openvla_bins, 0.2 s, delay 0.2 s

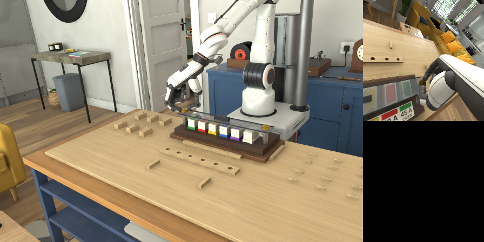R 10 -37 1207, 7 92 38, -98 13 -12, 7, tips 24 45 154, 25 86 156, 9 62 101, -14 57 90, -30 55 81. Base. Camera 1358, -7 -93 -37

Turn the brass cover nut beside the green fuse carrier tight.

128 128 128 132 185 153 0 128 128 128 128 128 128 128 128 126 128 129 126 128 128 127 128 128 128
